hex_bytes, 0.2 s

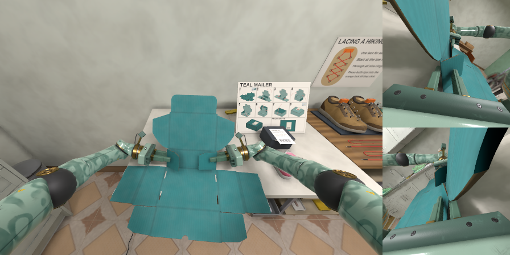R 95 492 405, -98 18 -4, 1 29 96, 15. L -105 494 412, 98 19 -6, 0 -30 -95, 27. Base. Head 0 38. Camera 1394, 0 62 79, 100 0 0

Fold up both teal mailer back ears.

8008008007F87FF809FFF7FA8097FC7F98037FBFCC800800800800800
